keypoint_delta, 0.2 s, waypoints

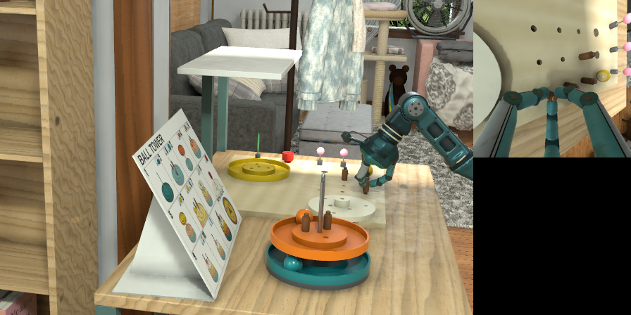R 360 530 1724, -12 85 51, 74 -27 62, 12, tips 0 -14 152, 12 7 152, -13 7 153. Base. Camera 585, 1 27 96, 100 -3 0

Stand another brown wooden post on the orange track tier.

R500492500509497507491503493t500505498i493496496m507496496 B500500500
